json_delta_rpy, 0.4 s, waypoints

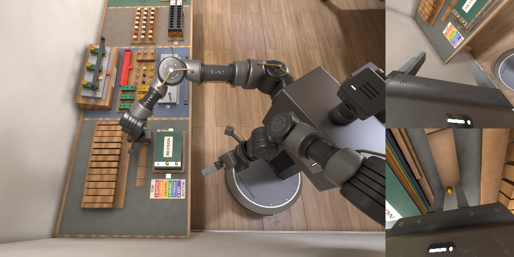R 615 -426 17, 0 0 -100, 84 -54 0, 27. L 432 -96 284, 59 -19 -78, -80 1 -61, 110. Base. Camera 575 22 1063, -18 -34 -92, -85 53 -3

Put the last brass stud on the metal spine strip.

{"right": {"position": {"x": -0.3, "y": 0.1, "z": -1.7}, "rotation": {"roll": 0.0, "pitch": -0.1, "yaw": 0.0}, "grip": 0.00}, "left": {"position": {"x": -0.5, "y": 0.1, "z": 0.8}, "rotation": {"roll": 0.0, "pitch": -0.1, "yaw": 0.0}}}
